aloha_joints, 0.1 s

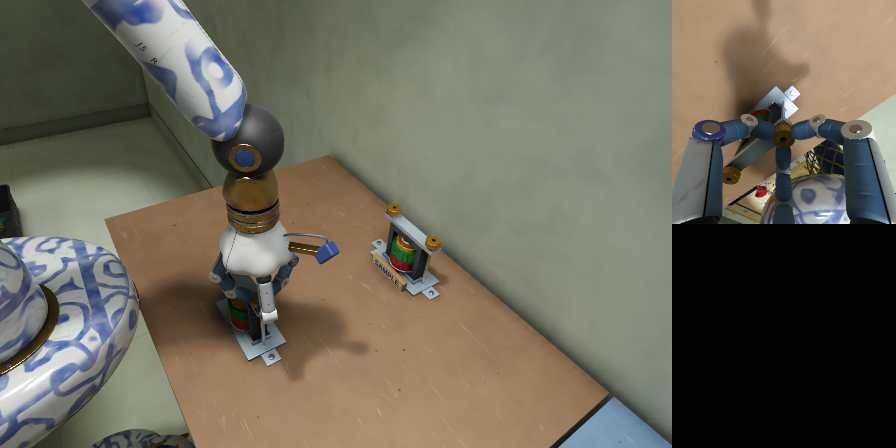R joints -2 16 -23 132 10 33 134, 369 -112 954, 0 -1 -100, -96 -29 1, 21, tips 0 -19 132, 16 9 132, -16 9 132. Torso joints 582. Base. Camera 216 -487 1430, 45 63 -64, 84 -54 6
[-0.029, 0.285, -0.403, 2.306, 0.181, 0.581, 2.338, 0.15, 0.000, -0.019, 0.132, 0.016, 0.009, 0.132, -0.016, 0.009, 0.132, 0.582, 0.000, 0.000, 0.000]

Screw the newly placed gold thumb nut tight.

[-0.031, 0.283, -0.404, 2.304, 0.177, 0.584, 2.339, 0.05, 0.000, -0.018, 0.131, 0.014, 0.008, 0.131, -0.014, 0.007, 0.131, 0.582, 0.000, 0.000, 0.000]
